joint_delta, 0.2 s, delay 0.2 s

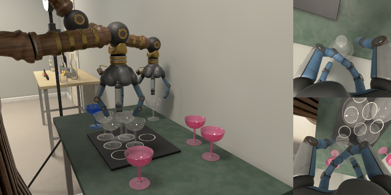R joints 4 -19 -13 116 -5 -97 32, 383 -168 201, -1 -1 -100, 91 -42 0, 82, tips 0 -49 178, 8 0 149, 1 53 179, -8 0 148. L joints -19 28 27 55 -13 -81 -33, 719 190 142, -1 0 -100, -87 50 1, 115, tips 0 68 179, 8 0 148, 0 -67 179, -8 0 149. Torso joints 694. Base. Camera 78 -973 486, 44 86 -26, 89 -46 -1

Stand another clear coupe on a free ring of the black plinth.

R506510471425499565578485t500511497i492500493m500485496r506500494 L499497499503503504497499t500500500i493500494m500500500r508500494 B500500500
